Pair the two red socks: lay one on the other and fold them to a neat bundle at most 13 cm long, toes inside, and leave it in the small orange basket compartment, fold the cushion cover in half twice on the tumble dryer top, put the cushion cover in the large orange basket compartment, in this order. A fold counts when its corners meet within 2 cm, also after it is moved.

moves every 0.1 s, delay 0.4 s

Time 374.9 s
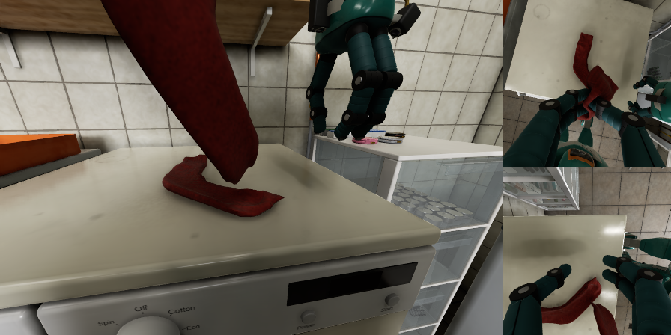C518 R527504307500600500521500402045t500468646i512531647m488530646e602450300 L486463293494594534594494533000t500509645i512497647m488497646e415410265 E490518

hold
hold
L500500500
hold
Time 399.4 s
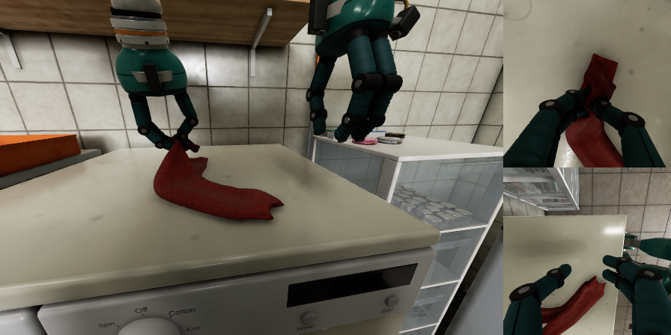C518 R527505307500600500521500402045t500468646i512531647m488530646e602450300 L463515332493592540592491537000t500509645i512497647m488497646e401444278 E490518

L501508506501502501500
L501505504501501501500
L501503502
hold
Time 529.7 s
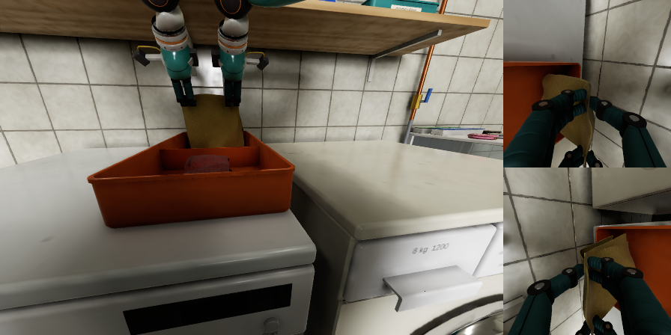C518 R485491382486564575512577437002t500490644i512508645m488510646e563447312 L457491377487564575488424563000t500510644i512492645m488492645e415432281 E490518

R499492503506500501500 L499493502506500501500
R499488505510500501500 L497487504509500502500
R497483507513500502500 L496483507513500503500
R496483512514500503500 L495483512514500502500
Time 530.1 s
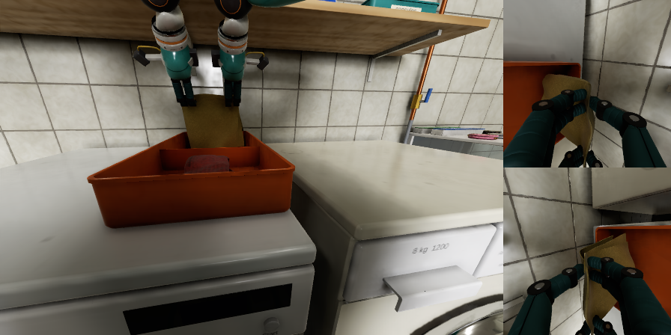C518 R485490382486563576511578438002t500490644i512508645m488510646e563447312 L457490377486563576489422562000t500510644i512492645m488492645e415432281 E490518

R496486517513500502500 L494487517512500502500
R495491523510500502500 L493491523510499502500e506506505
R495495528508501502500 L493495528508499501500e511509509
R496498529506501501500 L493497529507500501500e509512509
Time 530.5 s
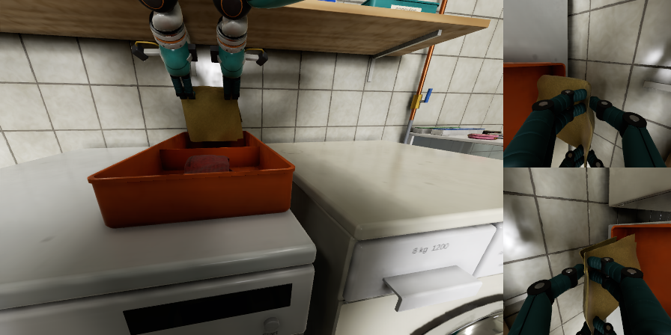C518 R483483386484548586509588452002t500490644i512508645m488509646e563447312 L456483381485549586492413548000t500510644i512492645m488492645e413432280 E490518

R496498527506500500500 L493497527506500501500
R497500520504500500500 L495500520504500501500
R499500513503500501500 L496499513503500500500
R500499507 L498500506
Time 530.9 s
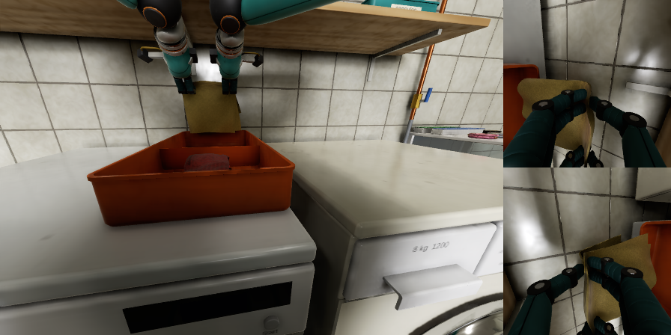C518 R480479397484537592506593464002t500490644i512508645m488509646e558450312 L453480392484537592494407536000t500510644i512493645m488492645e417435283 E490518

hold
hold
hold
hold
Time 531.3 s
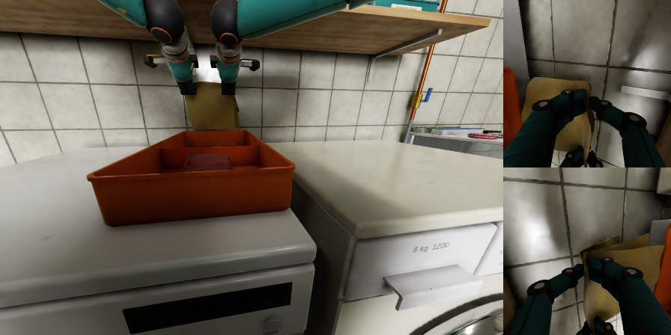C518 R479479403483532593506595468002t500490644i512508645m488509646e555452313 L452480398484533593494405532000t500510644i512493645m488492645e419439285 E490518

hold
hold
hold
hold
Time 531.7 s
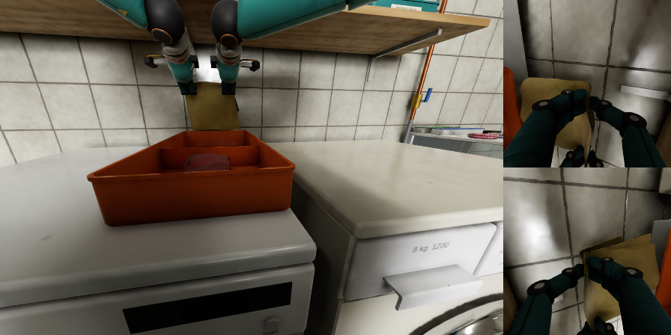C518 R479479403483532593506595468002t500490644i512508645m488509646e555452313 L452479399484533593494405532000t500510644i512493645m488492645e419439285 E490518

hold
hold
hold
hold
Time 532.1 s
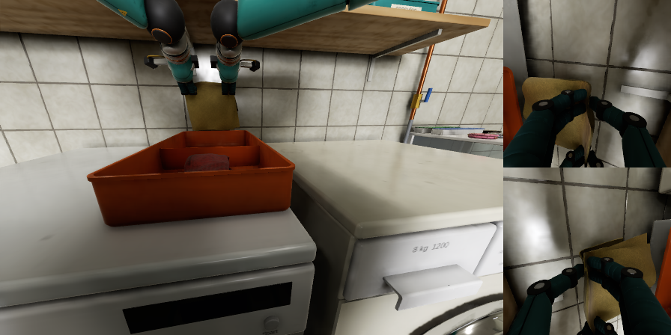C518 R479479403483532593506595468002t500490644i512508645m488509646e555452313 L452479399484533593494405532000t500510644i512493645m488492645e419439285 E490518

hold
hold
hold
hold
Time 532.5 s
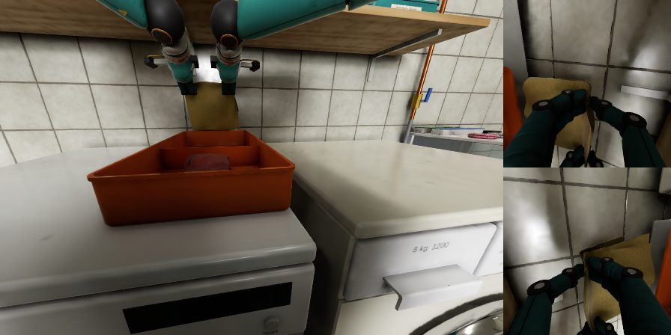C518 R479479403483532593506595468002t500490644i512508645m488509646e555452313 L452480399484533593494405532000t500510644i512493645m488492645e419439285 E490518

hold
hold
hold
hold
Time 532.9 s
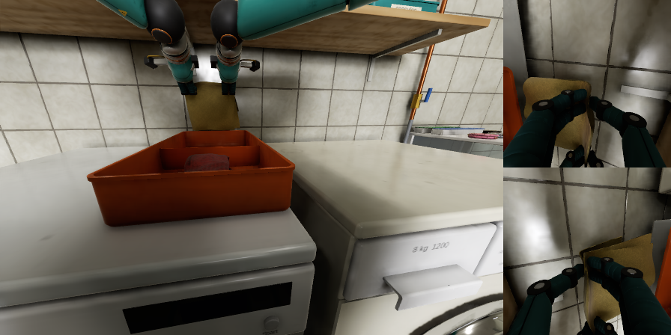C518 R479479403483532593506595468002t500490644i512508645m488509646e555452313 L452480399484533593494405532000t500510644i512493645m488492645e419439285 E490518

hold
hold
hold
hold
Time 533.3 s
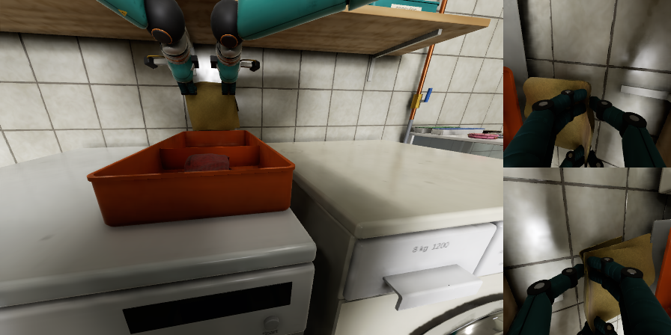C518 R479479403483532593506595468002t500490644i512508645m488509646e555452313 L452480399484533593494405532000t500510644i512493645m488492645e419439285 E490518

hold
hold
hold
hold
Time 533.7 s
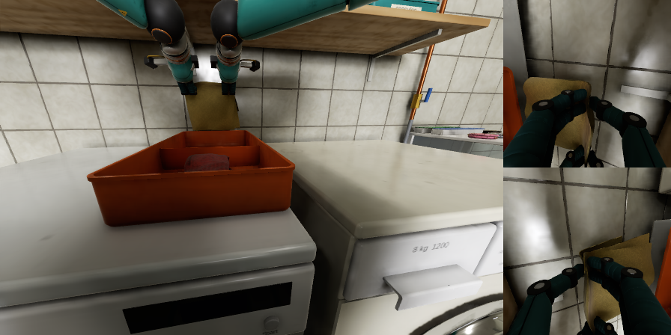C518 R479479403483532593506595468002t500490644i512508645m488509646e555452313 L452480399484533593494405532000t500510644i512493645m488492645e419439285 E490518

hold
hold
hold
hold
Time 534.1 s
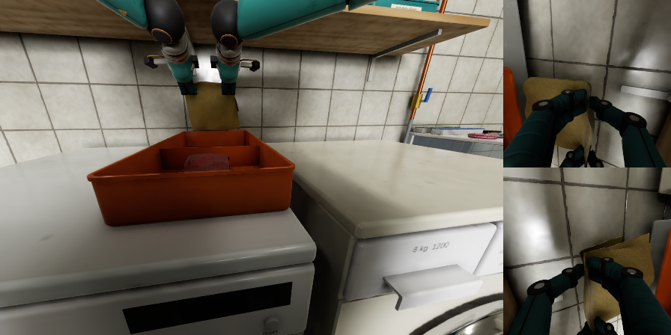C518 R479479403483532593506595468002t500490644i512508645m488509646e555452313 L452480399484533593494405532000t500510644i512493645m488492645e419439285 E490518

hold
hold
hold
hold
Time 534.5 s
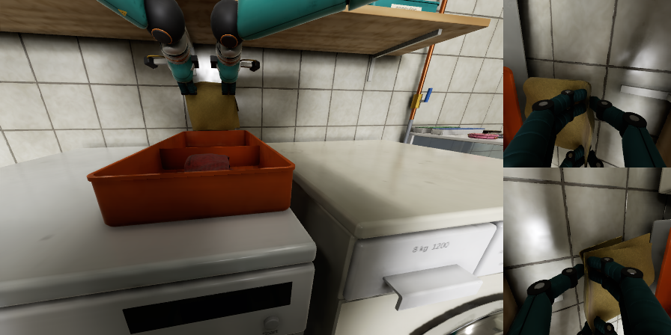C518 R479479403483532593506595468002t500490644i512508645m488509646e555452313 L452480399484533593494405532000t500510644i512493645m488492645e419439285 E490518

hold
hold
hold
R502498496 L499497496
R503496492 L500495492
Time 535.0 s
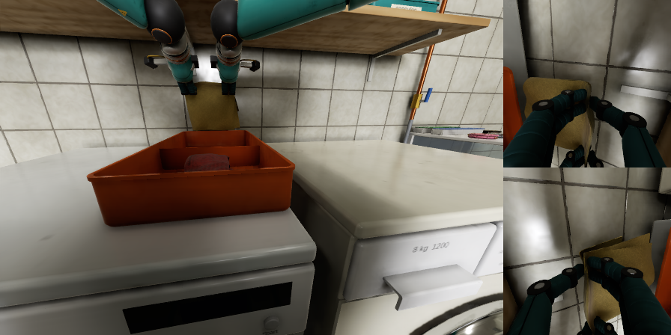C518 R479479403483532593506595468002t500490644i512508645m488509646e555452313 L452480399484533593494405532000t500510644i512493645m488492645e419439285 E490518

R504494488 L502494487
R504495485 L502495484
R504498484 L502497484e496490495
R504501486 L502500485e497492496
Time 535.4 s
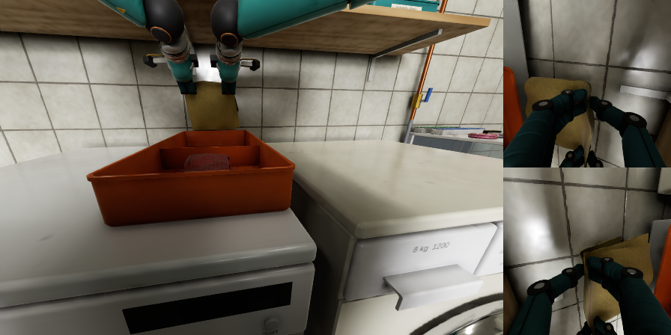C518 R479478402483532593505595468002t500490644i512508645m488509646e556452313 L452478397484533593494405532000t500510644i512493645m488492645e418438284 E490518

R504505489 L502504489
R503508493 L501508493
R502511497 L500511496
R501512499 L499512499
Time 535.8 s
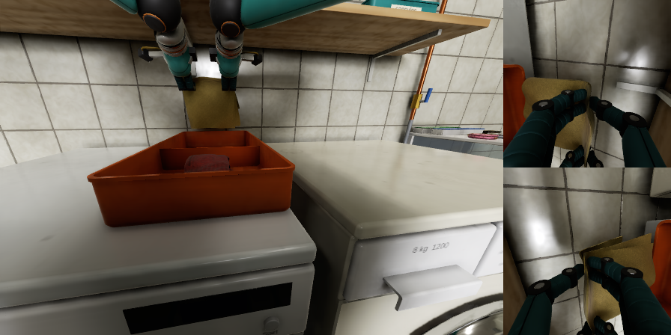C518 R481477395483532593505595468002t500490644i512508645m488509646e560450312 L454477390484532593494405532000t500510644i512493645m488492645e415435282 E490518

R500512502 L499511502
R500510505 L498510505
R500508509 L497508508
R499505511 L497505511
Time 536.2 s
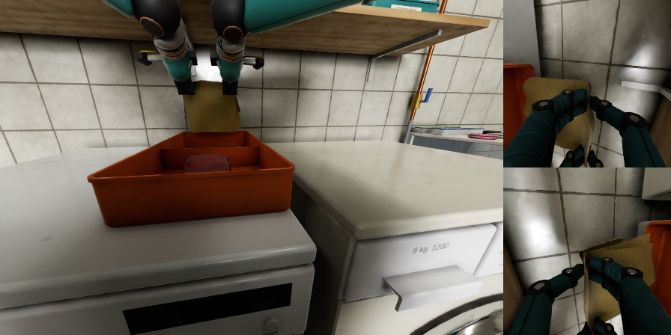C518 R481481393483532593505595468002t500490644i512508645m488509646e561451313 L454482388484532593494405532000t500510644i512493645m488492645e414436282 E490518

R500505512e494500500 L498504512
R500506510e495501500 L498506510
R500509506 L498510506
R500512503 L498512503
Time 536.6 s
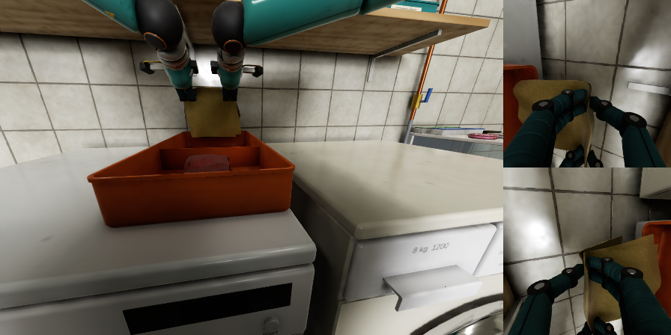C518 R481484396483532593505595468002t500490644i512508645m488509646e559454313 L454485392484532593494405532000t500510644i512493645m488492645e415440284 E490518

R501512502 L499512501
R501509501 L499509500e503501502
Le503498500
R502502500
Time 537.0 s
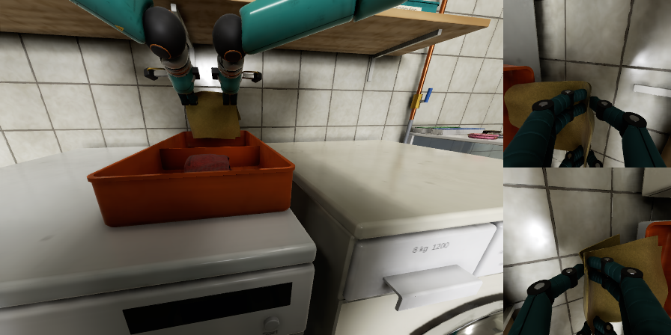C518 R480488399483532593505595468002t500490644i512508645m488509646e557455313 L453488394484533593494405532000t500510644i512493645m488492645e417443286 E490518

L499500500500499500500
hold
hold
hold
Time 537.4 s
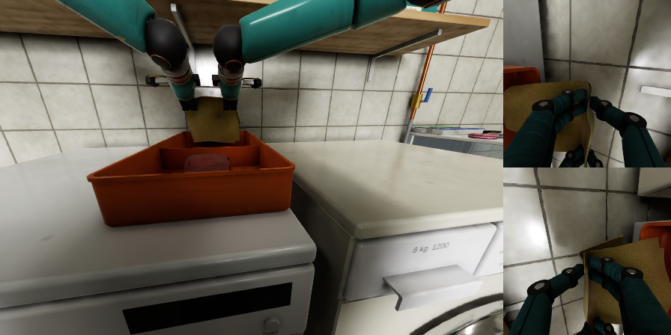C518 R480490399483532593505595468002t500490644i512508645m488509646e557457313 L453491394484532593494405532000t500510644i512493645m488492645e418443286 E490518

hold
hold
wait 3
R501500498 L499501497499500500500
R502501494499500499500 L500502494
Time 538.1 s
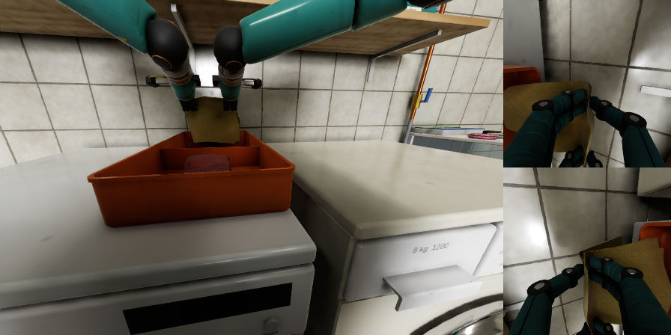C518 R480491399483532593505595468002t500490644i512508645m488509646e557457313 L453491394484532593494405532000t500510644i512493645m488492645e418443286 E490518

R503502490498500499500 L500502490498500500500
R503503487497501500500 L501503486497499500500
R504504485497501500500 L502504485497499499500
R504505485496500499500 L502506485496500499500
R503507486496500499500 L501506486496500499500
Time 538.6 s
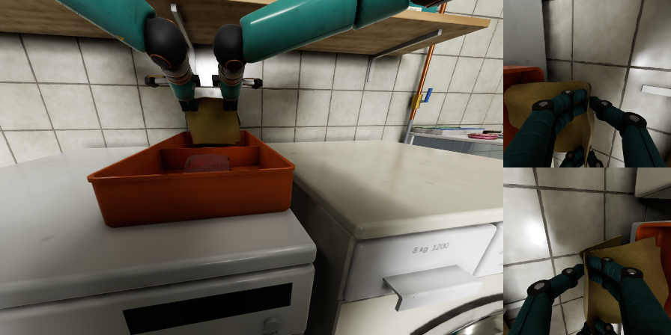C518 R481491397483534593506594467002t500490644i512508645m488509646e559456313 L454492392484534593494406534000t500510644i512493645m488492645e417442286 E490518

R503507487497500499500 L502506486496500500500
R503508487497500499500 L502507487496500500500
R503508489496500500500 L501507488497499500500
R502509492496500500500 L501508492497499500500
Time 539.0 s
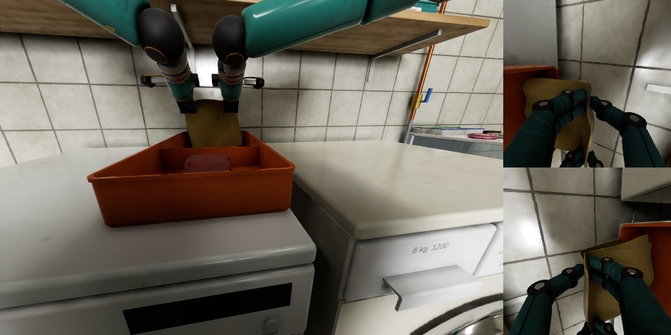C518 R482493390484539591507592462002t500490644i512508645m488509646e561455313 L455494385484539591493408538000t500510644i512493645m488492645e414441284 E490518

R502510496497500500500 L501510495497500500500e502498500
R502509498498500501500 L500508497497500501500e503499501
R501506499498501501500 L500505499e502500501
R501503499
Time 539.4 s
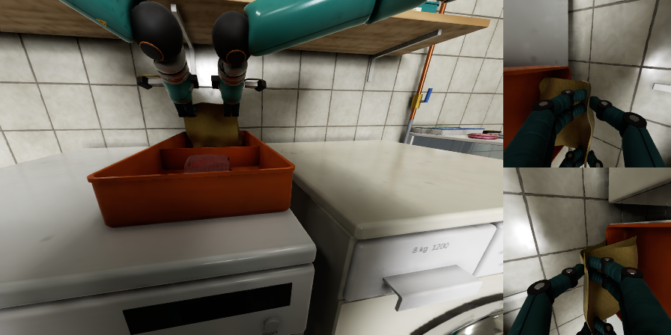C518 R483497385484543589507590457002t500490644i512508645m488509646e563456313 L456497381484543589493410542000t500510644i512493645m488492645e413440284 E490518

L499501500
hold
hold
hold
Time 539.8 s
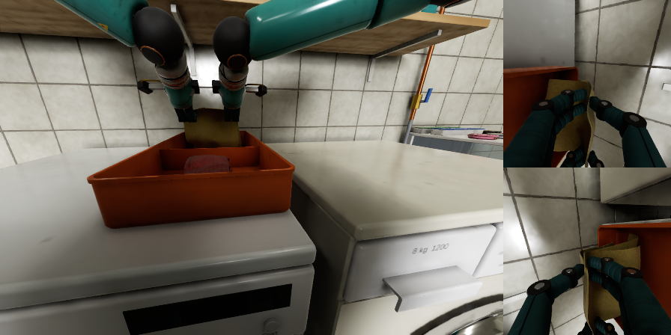C518 R483500384484545588506589455002t500490644i512508645m488509646e563457313 L456500380484545588494411544000t500510644i512493645m488492645e414441284 E490518

hold
hold
hold
hold
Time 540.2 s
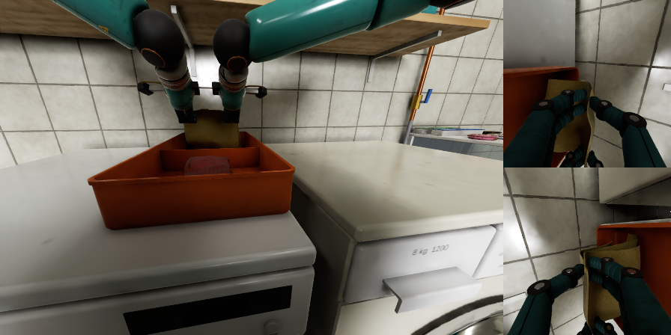C518 R483501384484545588506589455002t500490644i512508645m488509646e563457313 L456501380484545588494411545000t500510644i512493645m488492645e414441284 E490518

R500500503500499500500 L499500501499499500500
R500501505499499500500 L499501503
R500503507499498501500 L499502505499498501500
R499504508498498502500 L499503506498498502500
R500504510498498502500 L499502507498498502500
R500504510498497501500 L498502507498497501500
R500503508499498501500 L498502506498498501500
R500502505499499501500 L499501504499499501500
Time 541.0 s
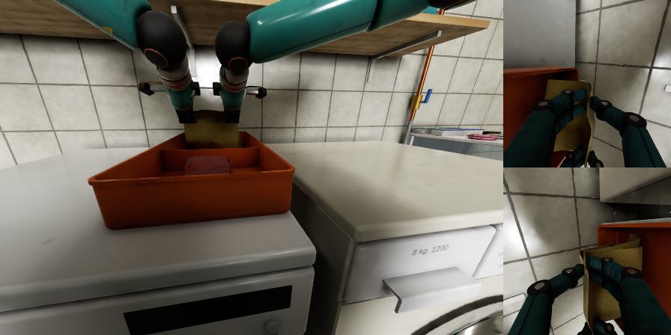C518 R483502386481546587506589454002t500490644i512508645m488509646e564458313 L456501381481546587494411546000t500510644i512493645m488492645e416442285 E490518

hold
R500500501
hold
hold
